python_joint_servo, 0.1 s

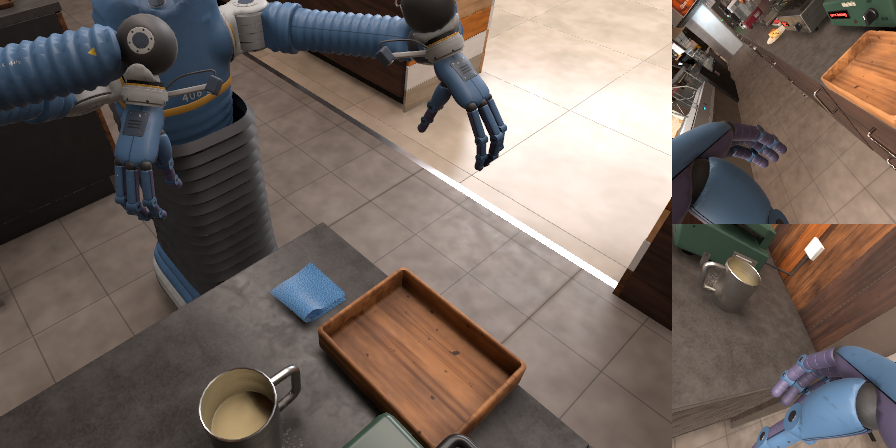R joints 137 52 -101 118 84 -110 108, 634 -290 1106, -1 1 -100, 62 -79 -2, 60, tips 15 2 143, 23 77 142, 6 77 142, -10 78 137. L joints 101 32 -59 89 59 -98 46, 858 155 1117, 0 0 -100, -100 0 0, 116, tips 15 27 139, 23 -111 142, 6 -111 142, -10 -112 137. Torso joints 221. Camera 1292 -465 1651, -55 44 -71, 65 76 -2
right.servo_j([2.388, 0.915, -1.771, 2.054, 1.470, -1.924, 1.890])
right.gripper.move(0.060)
right.move_thumb(0.015, 0.002, 0.143)
right.move_index(0.023, 0.077, 0.142)
right.move_middle(0.006, 0.077, 0.142)
right.move_ring(-0.010, 0.078, 0.137)
left.servo_j([1.756, 0.553, -1.025, 1.549, 1.036, -1.717, 0.808])
left.gripper.move(0.116)
left.move_thumb(0.015, 0.027, 0.139)
left.move_index(0.023, -0.111, 0.142)
left.move_middle(0.006, -0.111, 0.142)
left.move_ring(-0.010, -0.112, 0.137)
torso.move(0.221)

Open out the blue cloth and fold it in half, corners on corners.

right.servo_j([2.449, 0.822, -1.905, 1.983, 1.537, -1.908, 2.055])
right.gripper.move(0.056)
right.move_thumb(0.015, 0.005, 0.144)
right.move_index(0.023, 0.076, 0.142)
right.move_middle(0.006, 0.078, 0.142)
right.move_ring(-0.010, 0.077, 0.137)
left.servo_j([1.755, 0.553, -1.025, 1.548, 1.036, -1.716, 0.807])
